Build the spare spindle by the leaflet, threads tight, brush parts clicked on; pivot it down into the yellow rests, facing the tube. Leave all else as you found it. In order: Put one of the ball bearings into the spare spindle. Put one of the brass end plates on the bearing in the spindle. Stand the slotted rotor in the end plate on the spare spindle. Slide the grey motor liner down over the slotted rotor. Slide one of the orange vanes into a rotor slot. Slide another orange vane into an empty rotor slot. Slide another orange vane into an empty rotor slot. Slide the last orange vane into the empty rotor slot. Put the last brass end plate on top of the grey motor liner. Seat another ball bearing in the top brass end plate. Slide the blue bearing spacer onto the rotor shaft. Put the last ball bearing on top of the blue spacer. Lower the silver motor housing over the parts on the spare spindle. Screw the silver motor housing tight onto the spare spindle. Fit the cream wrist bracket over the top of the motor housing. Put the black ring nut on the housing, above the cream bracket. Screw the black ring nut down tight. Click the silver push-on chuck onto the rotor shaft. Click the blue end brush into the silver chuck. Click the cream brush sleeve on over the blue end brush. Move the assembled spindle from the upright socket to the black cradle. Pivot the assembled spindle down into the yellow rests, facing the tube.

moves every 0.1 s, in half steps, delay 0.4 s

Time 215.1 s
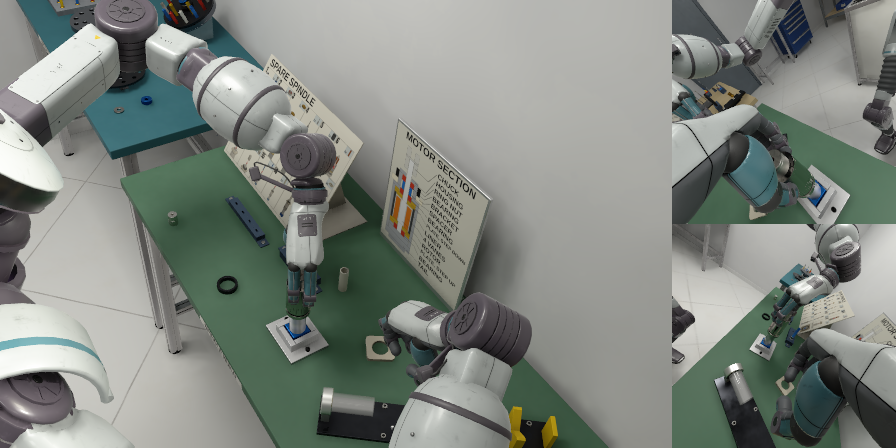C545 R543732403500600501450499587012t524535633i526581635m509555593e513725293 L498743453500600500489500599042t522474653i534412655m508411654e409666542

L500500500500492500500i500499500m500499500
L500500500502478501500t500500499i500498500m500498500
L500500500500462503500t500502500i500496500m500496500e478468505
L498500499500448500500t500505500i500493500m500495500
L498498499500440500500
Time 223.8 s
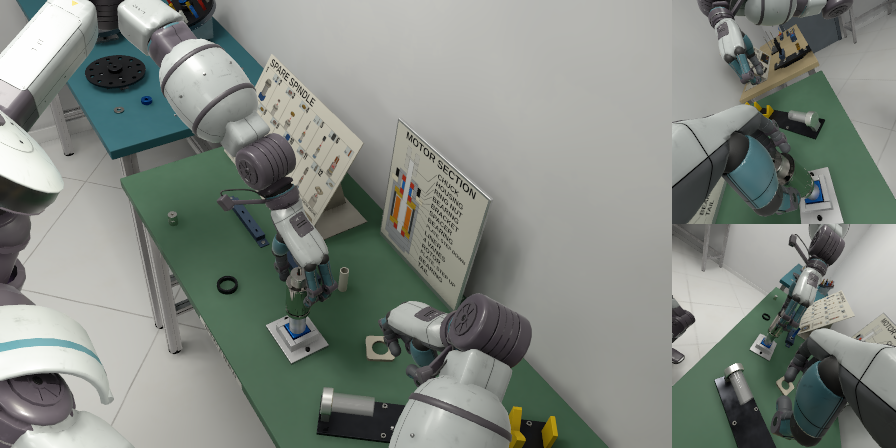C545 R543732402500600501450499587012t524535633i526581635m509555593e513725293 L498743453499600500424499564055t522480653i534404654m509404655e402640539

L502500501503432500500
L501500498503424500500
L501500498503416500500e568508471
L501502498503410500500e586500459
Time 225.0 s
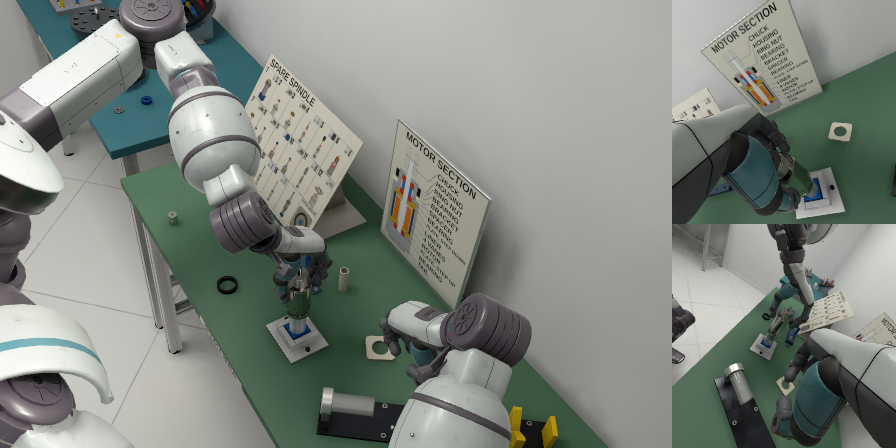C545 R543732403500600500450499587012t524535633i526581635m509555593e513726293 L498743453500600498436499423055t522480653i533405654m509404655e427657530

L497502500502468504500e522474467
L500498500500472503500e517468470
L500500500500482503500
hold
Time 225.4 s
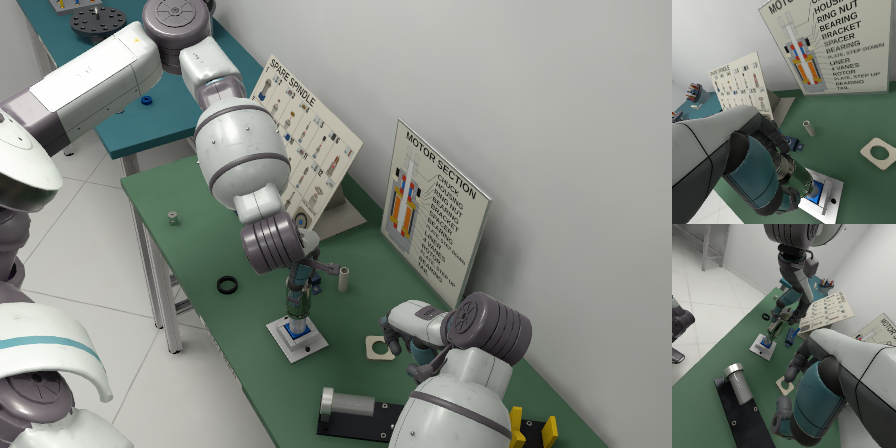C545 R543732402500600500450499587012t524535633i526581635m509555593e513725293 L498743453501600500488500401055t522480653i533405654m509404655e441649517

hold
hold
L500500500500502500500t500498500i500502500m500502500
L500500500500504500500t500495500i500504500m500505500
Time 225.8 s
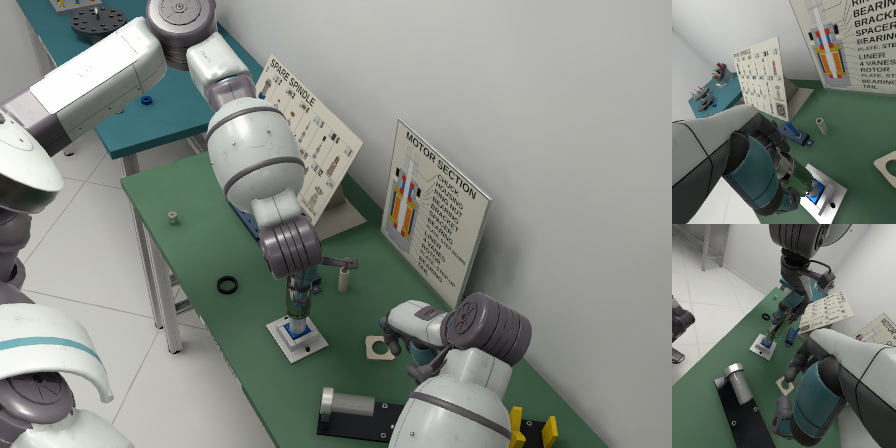C545 R543732402500600501450499587012t524535633i526581635m509555593e513725293 L498743453500600500505500400055t522480653i533405654m509404655e443645513

L500500500500504500500i500504500m500505500
L500500500500504500500t500495500i500505500m500505500
L500500500500504500500t500496500i500504500m500505500
L500500500500506500500i500504500m500501500
L500500500500520500500t500501500i500504500e491488505
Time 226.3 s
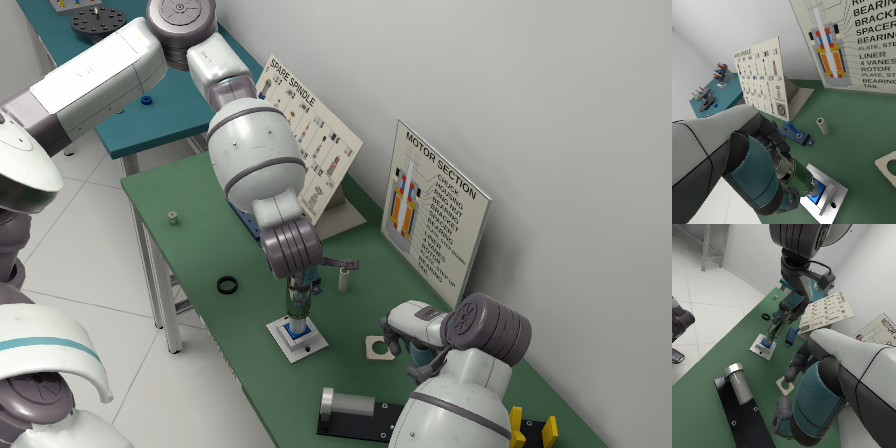C545 R543732403500600501450499587012t524535633i526581635m509555593e513725293 L498743453499600500504500400052t522479653i533406654m509406655e443645513

L498500499500540500500t500499500i501500500m500502499
L498500499498564499500t500494499i500502500m500505499e463484529
L500500500498580499500t500488498i500504499m500507498
L500498500498588499500t500485498i499507499m500508498e436482549
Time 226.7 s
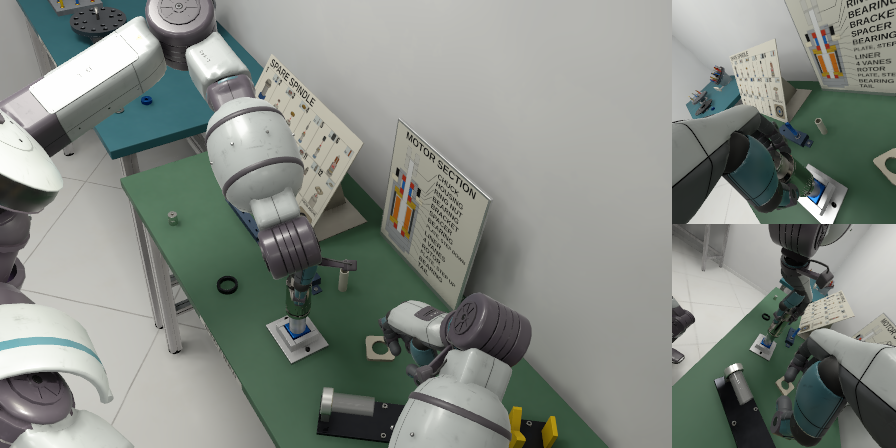C545 R543732403500600501450499587012t524535633i526581635m509555593e513725293 L498743453499600500500500400044t522475653i533411654m509410655e442645513

L498498499497592497500
L498498499497592497500m500508498e414494564
L499498502497592497500t501486497i499507499
L499498502497590497500e409508560
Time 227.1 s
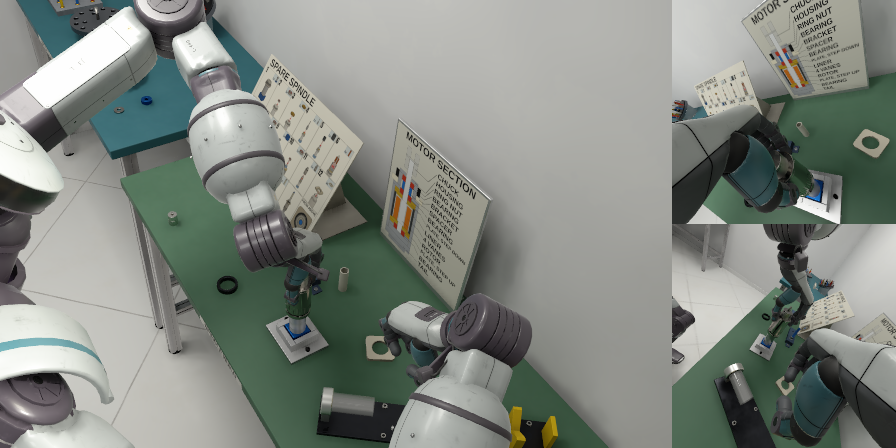C545 R543732402500600501450499587012t524535633i526581635m509555593e513725293 L498743453499600500459500409042t522474653i534412655m509411655e436642518

L500498500495590496500e414506551
L500498500494588498500
L499498502496584499500e442482520
L500498500496568499500
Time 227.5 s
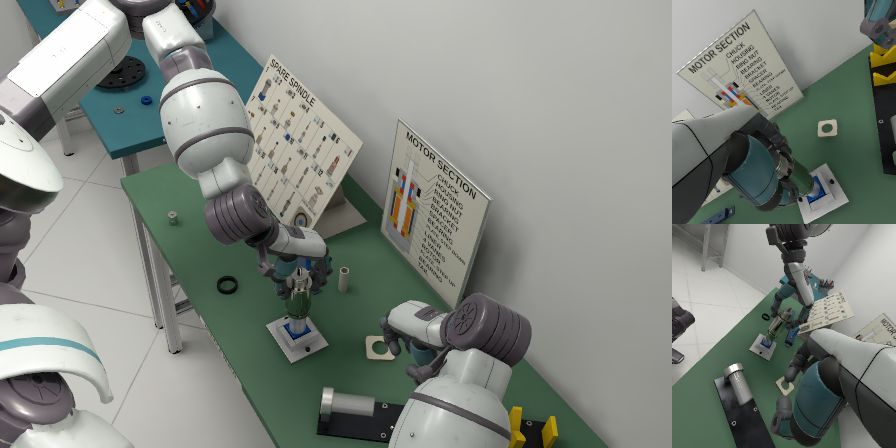C545 R543732403500600501450499587012t524535633i526581635m509555593e513725293 L498743453498600501411499455041t522474653i534412655m509411655e420640530

L501498498496550499500e485466493
L500498500497540500500e501448477
L500498500497536500500
L501496498498536499500e507474482
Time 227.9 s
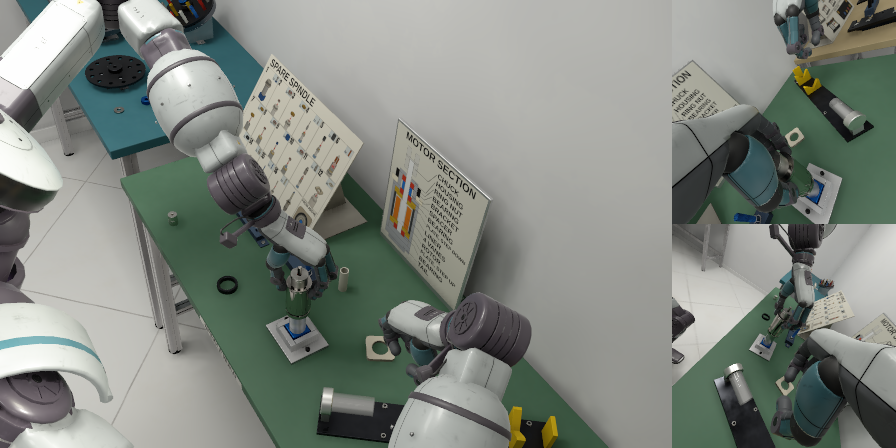C545 R543732403500600501450499587012t524535633i526581635m509555593e513725293 L498743453499600501402499518041t522474653i534412655m509411655e405639537

L502496501498536499500e494516511
L502498501500536500500e486560535
L502498501500536500500e485594547
L502498501499536502500
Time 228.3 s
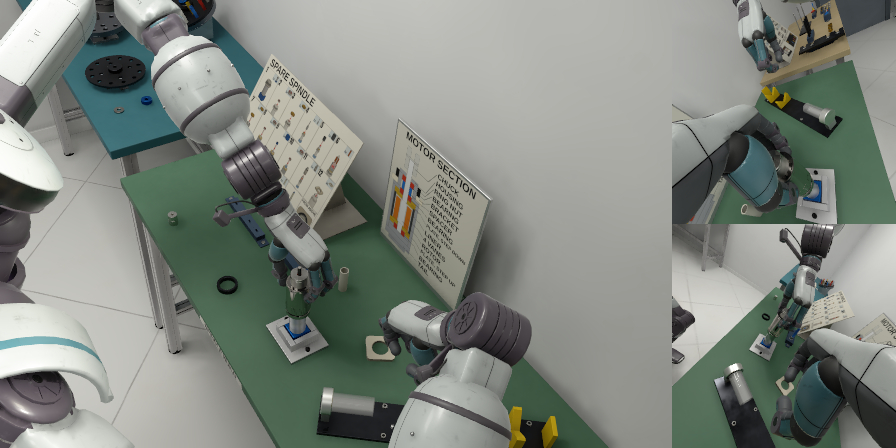C545 R543732403500600501450499587012t524535633i526581635m509555593e513725293 L497743453499600500413499549041t522474653i534413655m509412655e405629533

L502498501497540500500
L500498500498552499500
L500498500498560499500
L502498501499552502500
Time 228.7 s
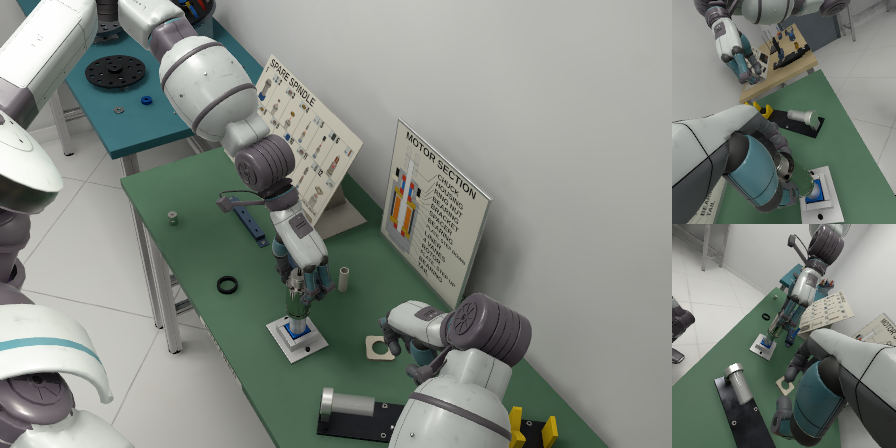C545 R543731403500600501450499587012t524535633i526581635m509555593e513725293 L498743452500600501429499571041t522474653i534413655m509412655e403639538

L502498501499540502500e524540496
L500498500500534500500
L498498499500532500500
L500498500500520500500
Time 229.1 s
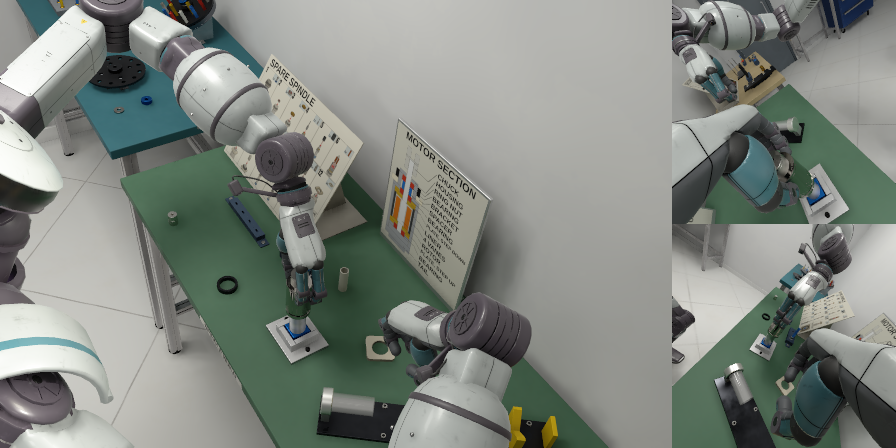C545 R543732403500600500450499587012t524535633i526581635m509555593e513725293 L497743453500600500464500593041t523474653i534413655m509412655e405661544

hold
hold
Lt499485497i499506498
hold
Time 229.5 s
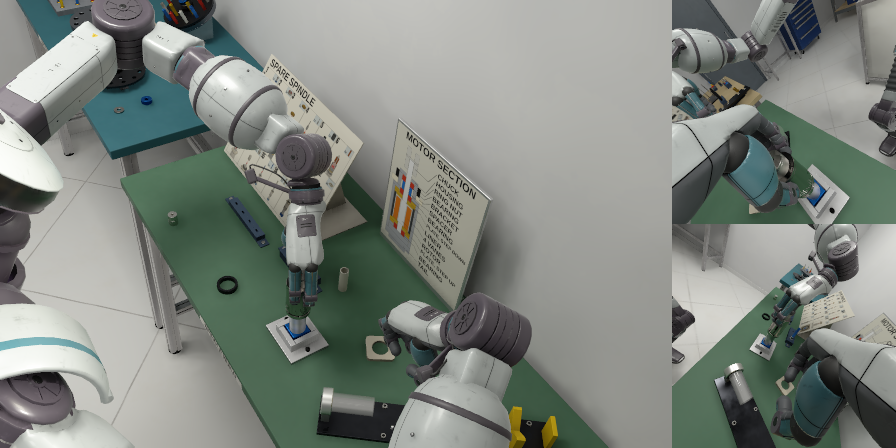C545 R543732403500600501450499587012t524535633i526581635m509555593e513725293 L497743453500600500485500599041t523474653i534413655m509412655e408665543

Lt499488498i499505499m500506499
Lt500496500i500502500m500502500
L500498500502498501500t500501500i500500501m500499500
L500498500502496501500i500499500
L500500500500494500500t500501500e497492500
L500500500500480500500i500499500m500499500e486482504
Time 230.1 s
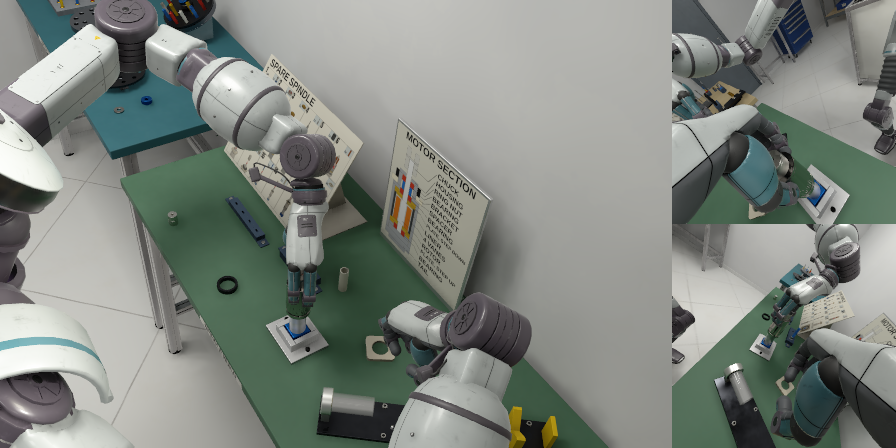C545 R543732403500600501450499587012t524535633i526581635m509555593e513725293 L498743453500600500488500599042t523474653i533412655m509412655e409666543

L500500500500464500500t500502500i500497500m500497500
L500498500500450500500t500506500i500492500m500493500e468458507
L497500500500442500500t499505500i500494500
L498498499500440500500t499502500e481420489
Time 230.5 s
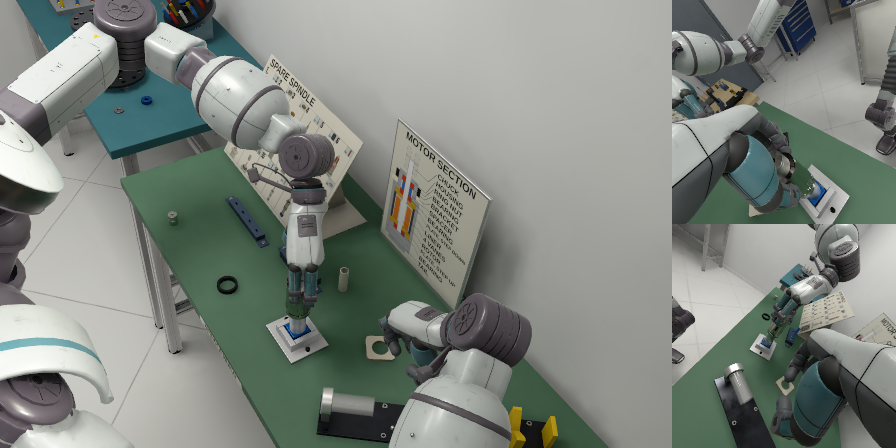C545 R543732402500600501450499587012t524535633i526581635m509555593e513725293 L498743453500600500484500599045t523477653i534411655m509411655e409665543

L500500497500446500500t499499500
L501500498501454498500
L498500499501458498500m500501500
L497498500500458500500e500460484
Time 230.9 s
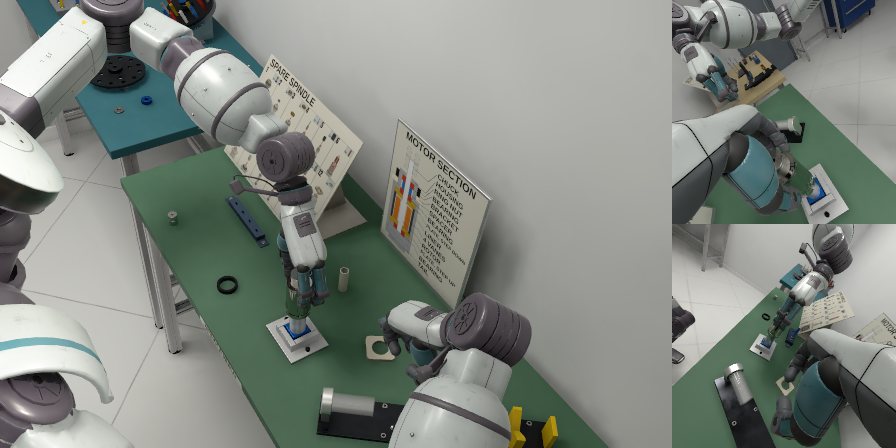C545 R543732403500600501450499587012t524535633i526581635m509555593e513725293 L498743453499600500444499583057t522481654i534404655m509404655e403652543

L496500499500456500500e492510506
L500502500500452500500e492556522
L502502501500448500500e491576529
L502500501503444500500e501576524
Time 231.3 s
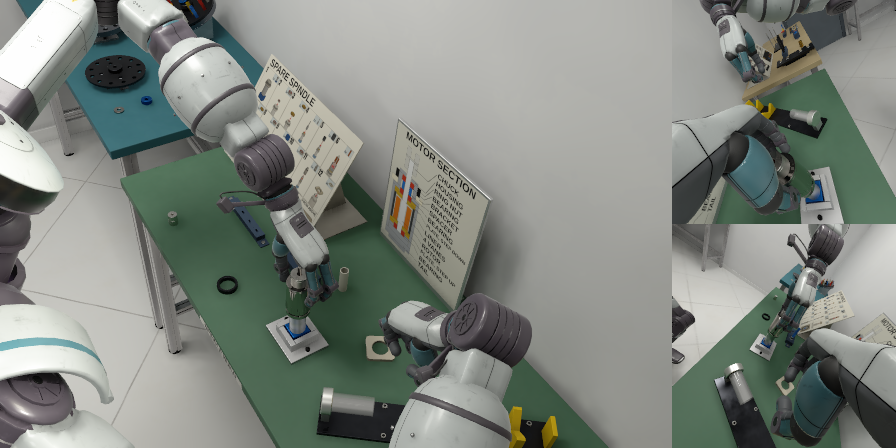C545 R543732402500600501450499587012t524535633i526581635m509555593e513725293 L498743452499600500420499560055t522480654i534404655m509404655e402638538

L500500500503434500500
L500500500503424500500
L501500498503418500500e564508473
L501502498504412501500
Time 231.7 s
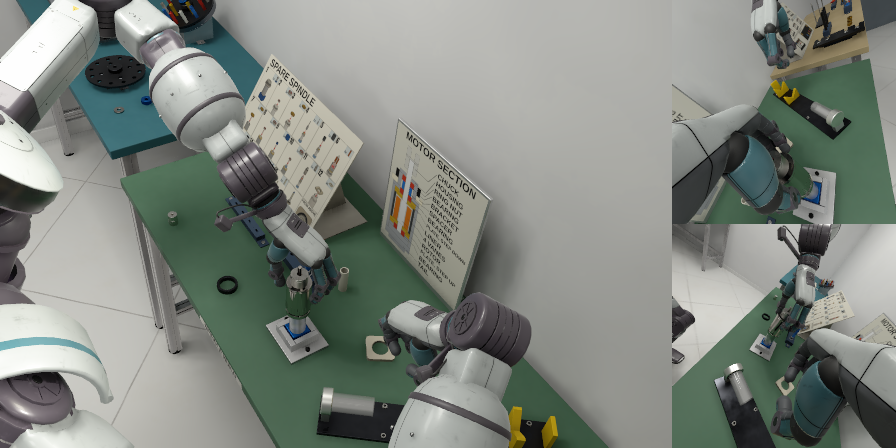C545 R543732403500600501450499587012t524535633i526581635m509555593e513725293 L498743453499600499405499531055t522480654i534404655m509404655e401647542

L503502500503410503500e593494447
L501502498503408503500
L500500500505408504500e595502438
L498500499505410504500
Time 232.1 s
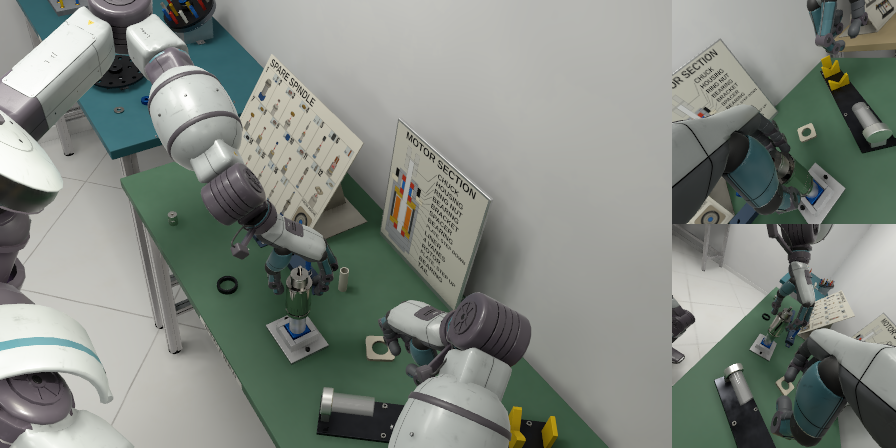C545 R543731403500600500450500587012t524535633i526581635m509555593e513725293 L498743453500600499403499475055t522480654i534404655m509404655e408655541

L498502499505416504500e578494437
L498504499505424504500e566472436
L500498500505440504500e547460446
L498500499503458505500e534456453
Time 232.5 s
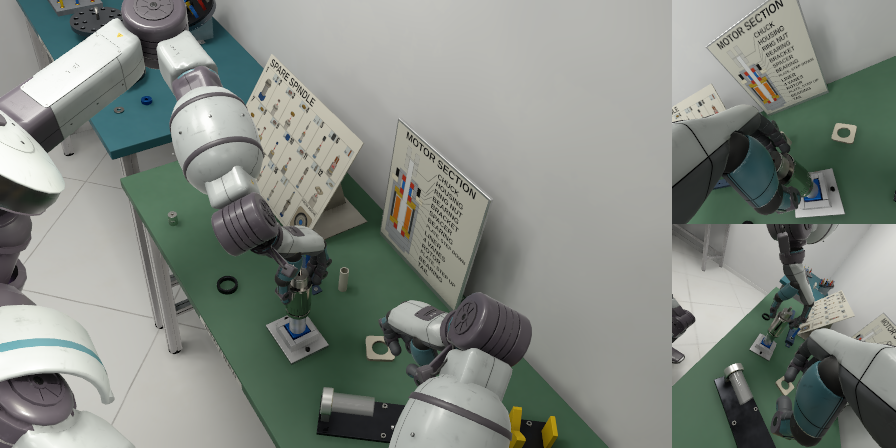C545 R543731403500600500450499587012t524535633i526581635m509555593e513725293 L498743453501600498441499420055t522480654i534404655m509404655e426655530

L498500499502466504500e526452456
L497500500500470503500e519456461
L499500502502480501500
L500498500
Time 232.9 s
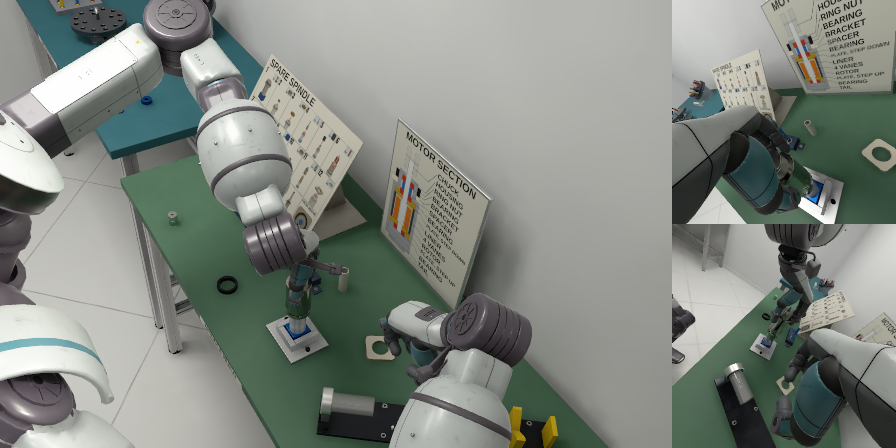C545 R543732402500600500450499587012t524535633i526581635m509555593e513725293 L498743453501600499487499401055t522480654i534404655m509404655e439652519

hold
hold
L500500500499502502500t500496500i500504500m500504500
L500500500499504502500t500495500i500506500m500506500
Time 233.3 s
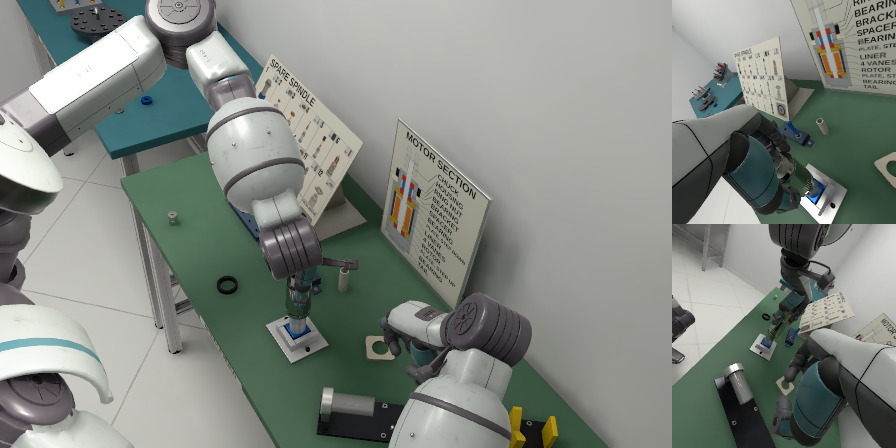C545 R543732402500600501450499587012t524535633i526581635m509555593e513725293 L498743453500600500505500400055t522480654i534404655m509404655e443644512

L500500500500504500500t499495500i500507500m500506500
L500500500500504500500t499495500i500507500m500506500
L500500500500504500500t500500499i500507499m500506499
L500500500500506500500t500497499i500503499m500503499
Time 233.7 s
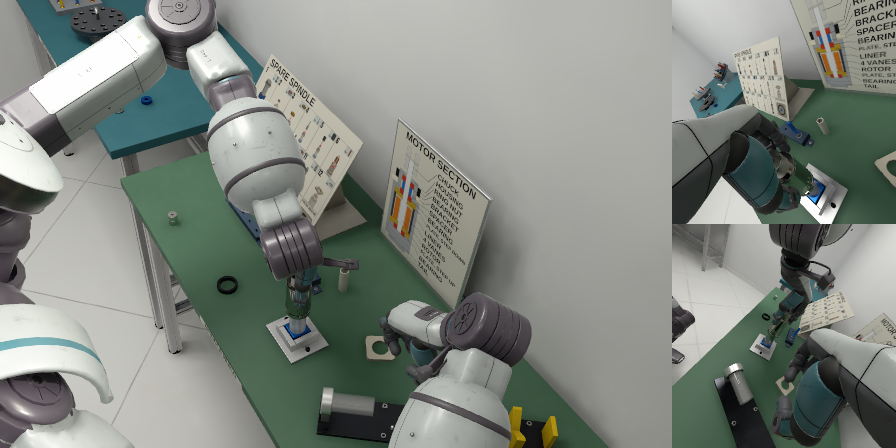C545 R543732403500600501450499587012t524535633i526581635m509555593e513725293 L498743453499600500504500400052t522479654i534406655m509406655e443644512

L500500500500522500500t501491498i499505498m500504498
L500500497500540500500t501484498i499506499m500505498e481484513
L500498497498562499500i499507499
L500498497498580499500i499508499m500506498e448480540
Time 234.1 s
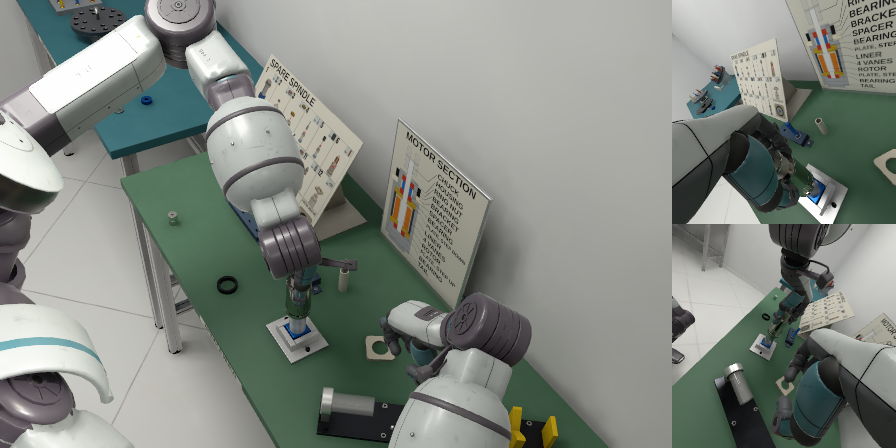C545 R543732403500600501450499587012t524535633i526581635m509555593e513725293 L498743453499600500501500400044t522477653i534412655m509412655e443644513

L500500500498590499500m500507498
L500500500497590497500e423492561
L498498499497590497500e416498563
L498498499497590497500e412502562
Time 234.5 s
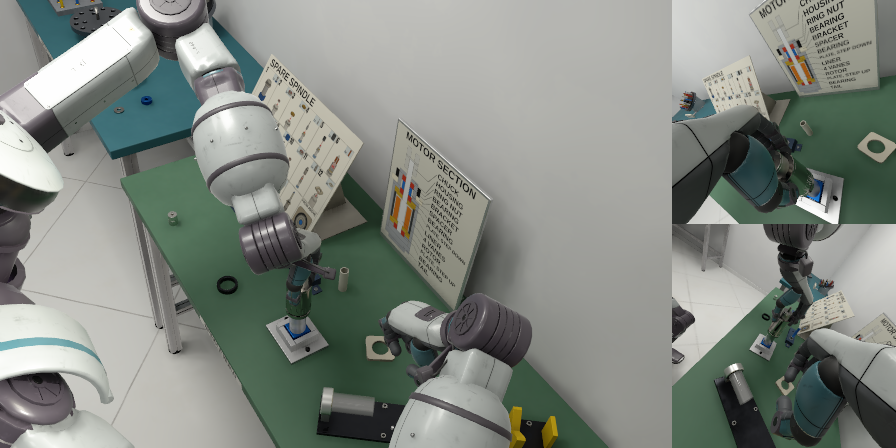C545 R543732402500600501450499587012t524535633i526581635m509555593e513725293 L498743453499600500466500406042t522474653i534412655m509412655e439641515

L498498499497592497500e409508560
L497498500497590497500e414506551
L499498502496586499500e425494537
L500498500496582499500
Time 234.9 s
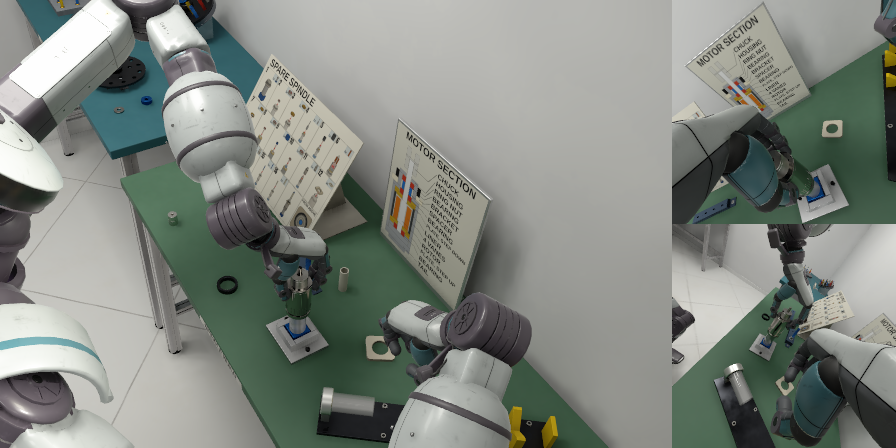C545 R543732403500600501450499587012t524535633i526581635m509555593e513725293 L498743453499600501415499447042t522474653i534412655m509412654e424639527

L500498500496568499500e464472506
L500498500496548499500
L501498498496538499500
L501498498497536500500e512444466
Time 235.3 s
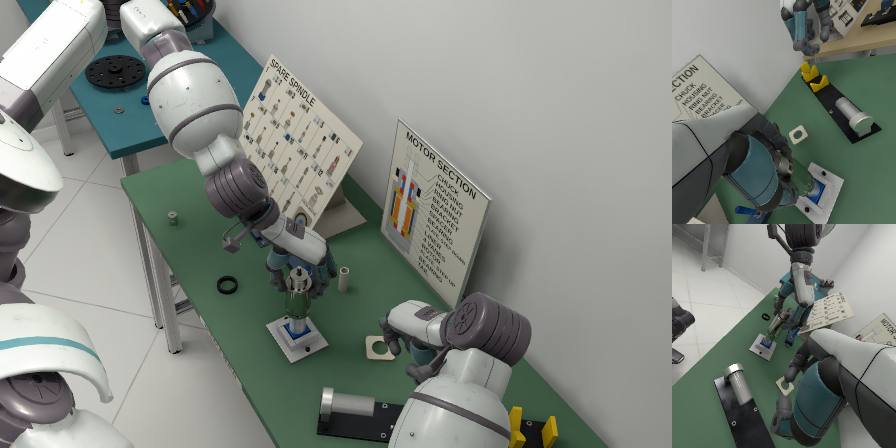C545 R543732403500600501450499587012t524535633i526581635m509555593e513725293 L498743453499600502401499510042t522474653i534412655m509412655e408639536

L501498498497536500500e513448469
L503498500500534500500e501498498
L502498501500534500500e489554532
L500498503498534499500e480588549
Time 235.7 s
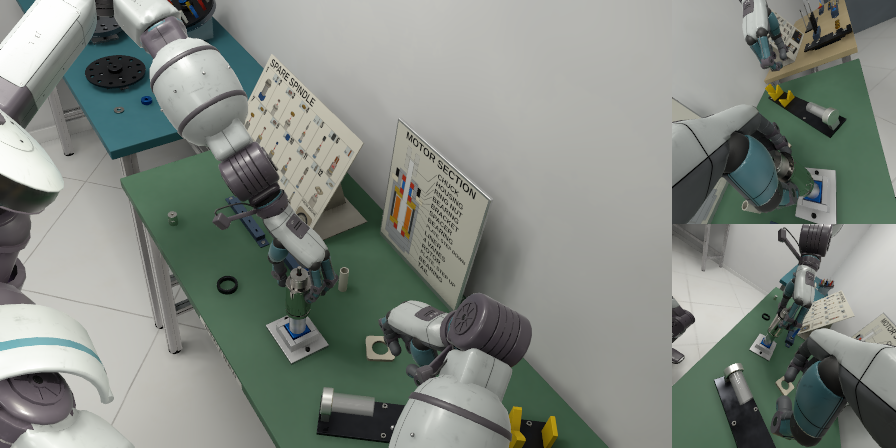C545 R543732403500600501450499587012t524535633i526581635m509555593e513725293 L497744453500600501411499546042t522474653i534412655m509412654e404633535

L500498503497536500500
L500498500497536500500
L500498500500544500500
L500498500500558500500t499485497e509586520
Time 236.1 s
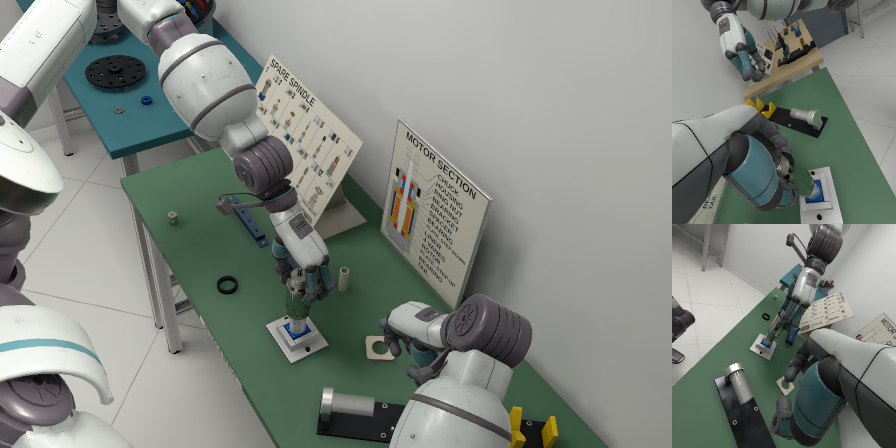C545 R543732402500600501450499587012t524535633i526581635m509555593e513725293 L498743452499600501426499567042t522475653i534412655m509412655e405632534

L500498500498558499500
L500498500497546500500
L500498500499536502500
L500498500500532500500
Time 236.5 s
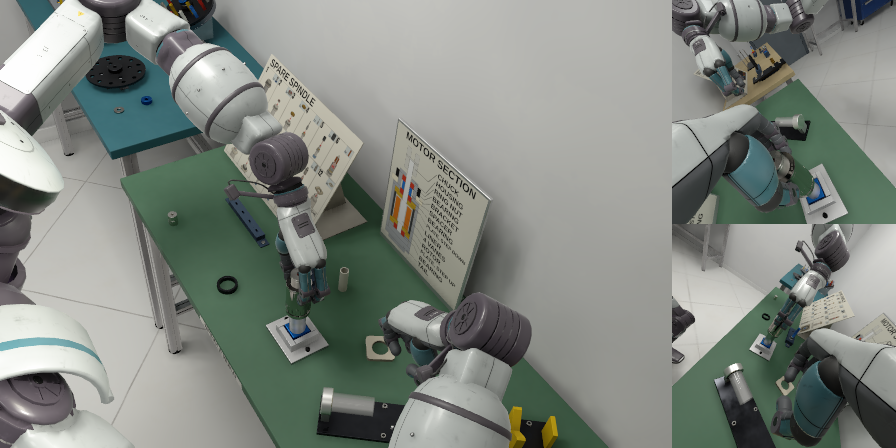C545 R543732402500600501450499587012t524535633i526581635m509555593e513725293 L497743453499600501450499586042t523475653i534412655m509413654e403650542

L500498500500524500500
L500498500502512501500
hold
hold
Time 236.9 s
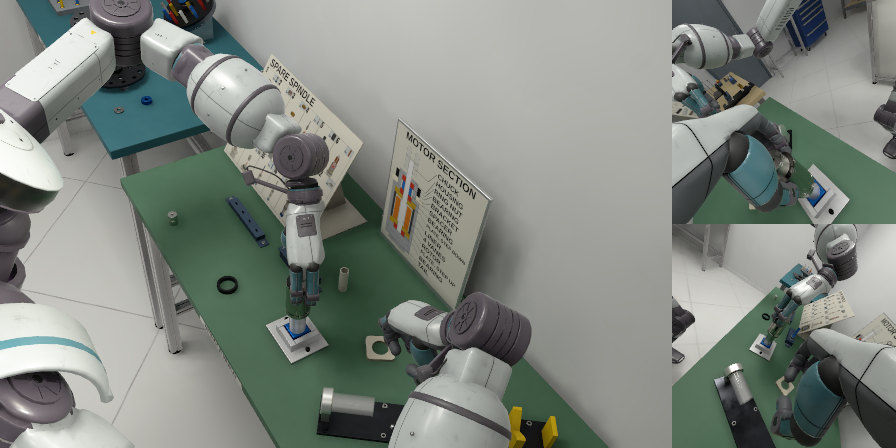C545 R543732403500600500450499587012t524535633i526581635m509555593e513725293 L497743453500600499483501599042t522475653i534412655m509412655e408664543

L500498500500498500500t499489498i499506499m500504499
Lt500496500i500502500m500502500
L500498500500496500500t500501500i500499500m500499500
L500498500500494500500
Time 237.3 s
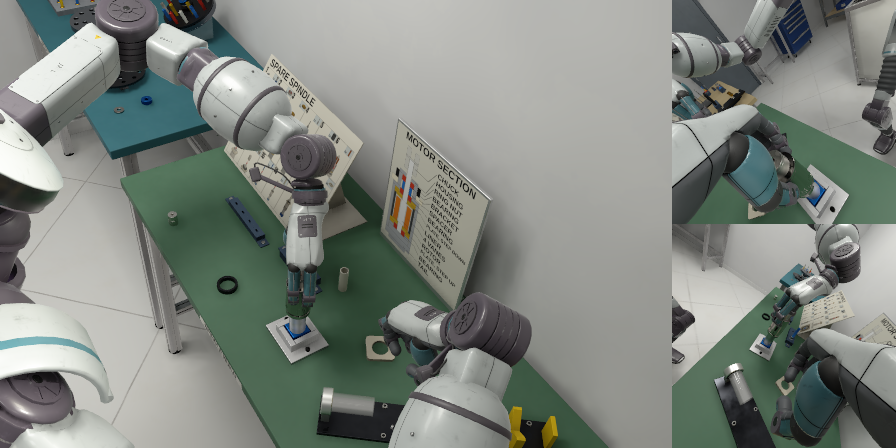C545 R543732403500600501450499587012t524535633i526581635m509555593e513725293 L497743453499600500488500599042t522474653i534412655m509412655e409665542

L500500500500480500500i500499500m500499500
L500500500500462500500t501500500i500499500m500499500
L500498500500448500500t501502500i500497500m500497500e469454506
L498498499500440500500t500506500i500492500m500493500
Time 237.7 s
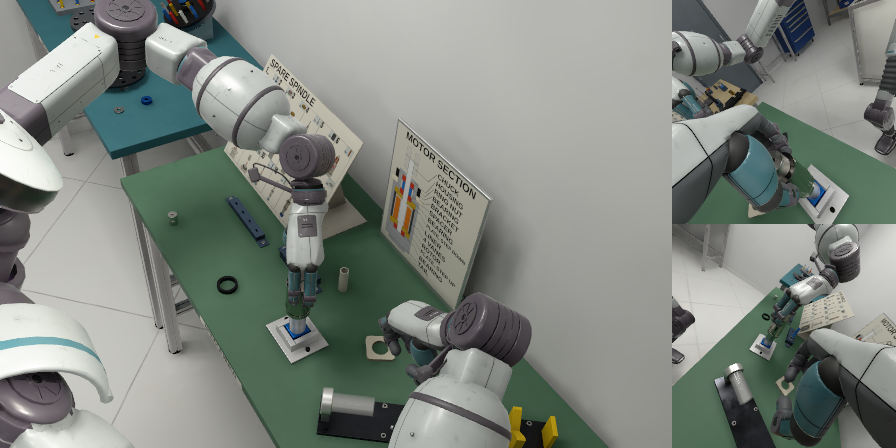C545 R543732403500600501450499587012t524535633i526581635m509555593e513725293 L498743453499600500486500599044t522476654i534411655m509411655e409665542

L498500499500440500500t499505500i500494500e481418489
L498500499500446500500t499502500
L500498500501454498500i500500499
L500500500501456498500t500498499e501434477
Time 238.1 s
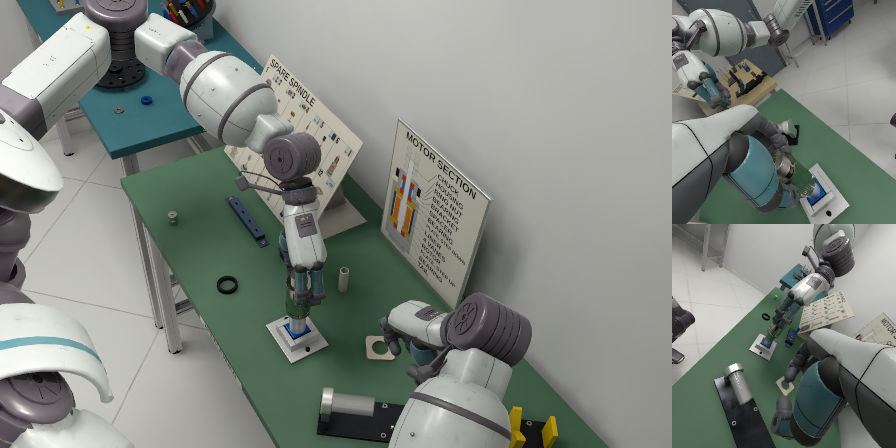C545 R543732403500600501450499587012t524535633i526581635m509555593e513725293 L498743453499600500457499590048t522478654i534409655m509409655e405660543

L498500499500456500500t500499500e498472490
L497500497500456500500e491520511
L500500500501452498500e491560524
L502500501501448498500e493576528
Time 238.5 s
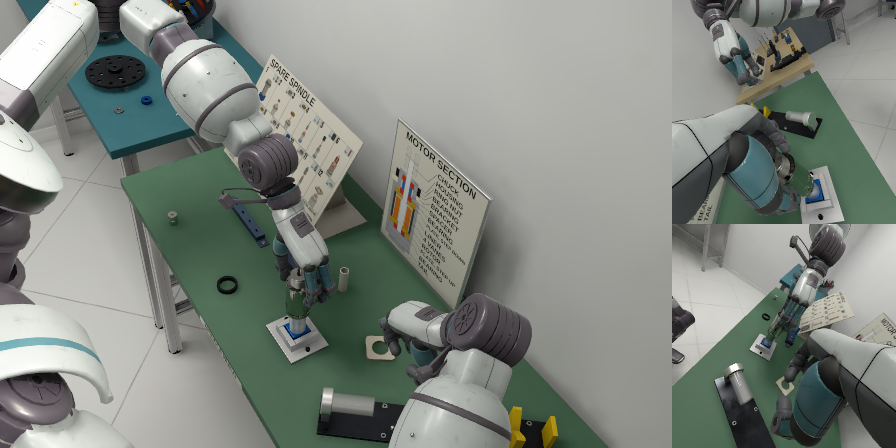C545 R543732402500600501450499587012t524535633i526581635m509555593e513725293 L498743453499600500427499568056t521481654i534404655m509404655e402643540

L500502503502442501500e506572518
L500502500502432501500
L503500500503424500500m500501499
L501500498503416500500e568508471
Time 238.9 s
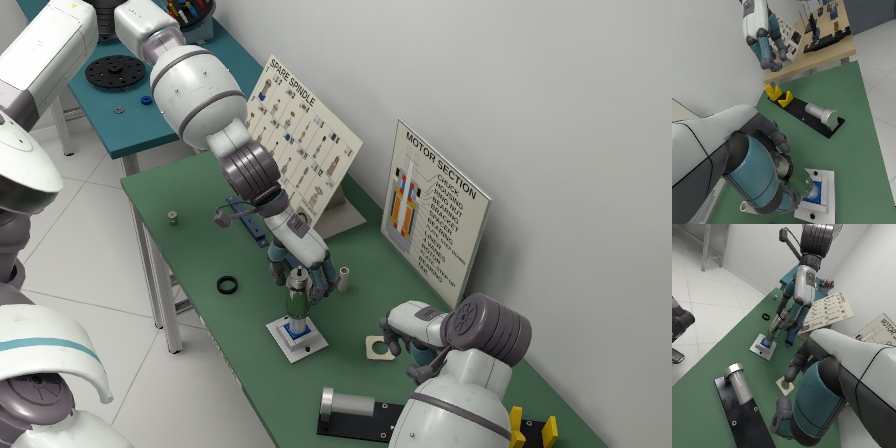C545 R543731403500600501450499587012t524535633i526581635m509555593e513725293 L498743452499600500408499538056t522480653i534405654m509404655e401645541

L501500498504410501500
L501500498504410501500e596496444
L500506500505410504500
L500502500505408504500e595500436
